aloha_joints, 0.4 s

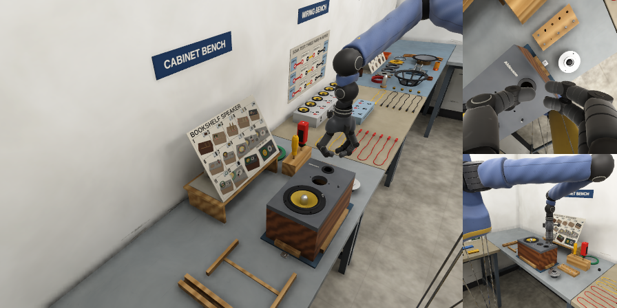R joints 102 65 -120 131 -72 -8 -64, 523 -373 231, 0 1 -100, -79 -61 -1, 14, tips 0 -19 159, 15 17 160, -15 17 160. Torso joints 901. Base. Camera 437 629 890, 40 -73 -56, -90 -44 -6
[1.785, 1.139, -2.094, 2.292, -1.255, -0.148, -1.121, 0.09, 0.000, -0.019, 0.159, 0.015, 0.017, 0.160, -0.015, 0.017, 0.160, 0.901, 0.000, 0.000, 0.000]

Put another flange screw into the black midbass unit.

[1.730, 1.187, -2.145, 2.129, -1.171, -0.179, -1.161, 0.09, 0.000, -0.019, 0.159, 0.015, 0.017, 0.160, -0.015, 0.017, 0.160, 0.899, 0.000, 0.000, 0.000]
